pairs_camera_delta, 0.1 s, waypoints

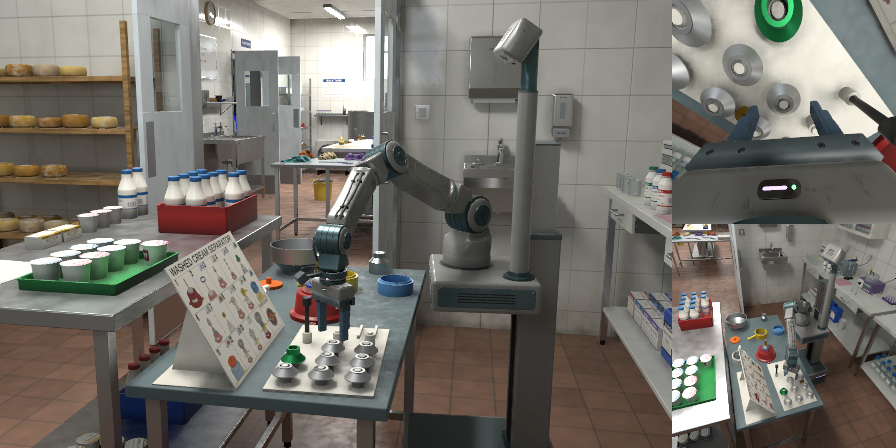R -7 256 1581, 0 98 18, -62 -14 77, 74. Base. Camera 609, 0 -98 -18

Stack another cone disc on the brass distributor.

position x=-1 y=+31 z=+5 rotation rx=+0.0 ry=-0.5 rz=+0.0 | base forward=+0 left=+0 turn_left=+0.0
